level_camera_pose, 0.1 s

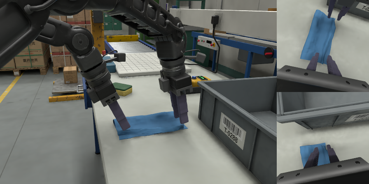R 130 318 648, 20 98 5, 29 -1 -96, 30. L -44 318 610, 40 91 11, 28 0 -96, 30. Camera 359, 0 35 94, 100 0 0
R532580412520598505529499404030 L489579402540591511528500404030

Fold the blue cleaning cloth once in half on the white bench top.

R533582412520598506528500404030 L489581402
